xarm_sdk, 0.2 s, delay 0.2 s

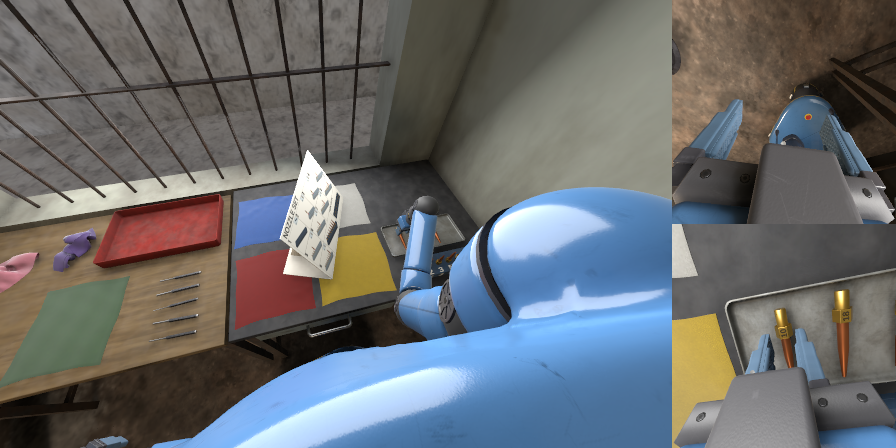R 456 -497 890, 25 -5 -97, -19 -98 0, 28. L 180 550 883, 0 0 -100, 71 -71 0, 94. Base. Head -25 54. Camera 96 -30 1661, 53 -24 -81, -41 -91 0
right.set_servo_cartesian([455.7, -497.4, 890.0, -179.8, -14.9, -10.8])
right.set_gripper_position(252)
left.set_servo_cartesian([179.5, 550.0, 882.7, -179.9, 0.2, 45.0])
left.set_gripper_position(850)
base.move(0.0, 0.0, 0.0)
head.move(-24.5, 54.3)

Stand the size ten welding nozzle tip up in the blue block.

right.set_servo_cartesian([455.2, -496.9, 872.9, -180.3, -14.8, -10.6])
base.move(0.0, 0.1, 0.0)
